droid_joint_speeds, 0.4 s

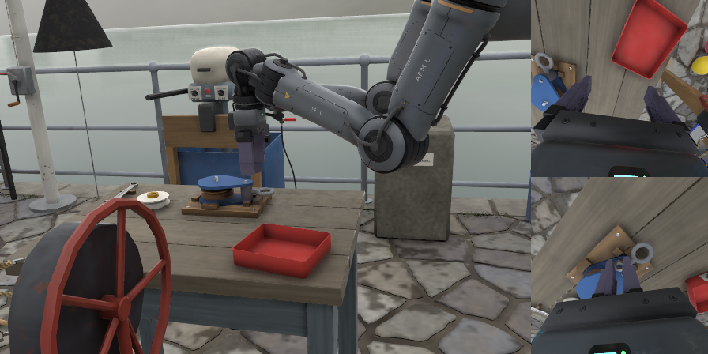R joints 18 -3 10 82 -33 -101 -31, 528 -241 106, 1 0 -100, -83 56 0, 16. L joints 18 -6 -32 95 11 -114 22, 463 15 195, 0 0 -100, 0 100 0, 94. Torso joints 613. Base. Camera 196 1067 507, 21 -93 -30, -98 -21 -6

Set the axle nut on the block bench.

[-0.47, 0.05, 0.05, 0.27, -0.08, 0.23, 0.00, 1.00, 0.00, 0.00, 0.00, 0.00, 0.00, 0.00, 0.00, 0.00, 0.000, 0.000, 0.000, 0.000]
